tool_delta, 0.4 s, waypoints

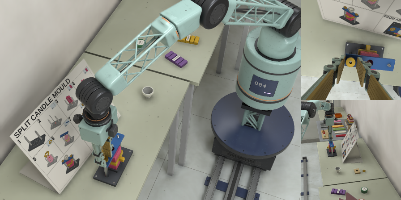R -167 1272 820, 0 100 0, 39 0 92, 35. Base. Camera 1419, 0 76 65, 100 0 0

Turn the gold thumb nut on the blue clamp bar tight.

R501500499500500426500 B500500500
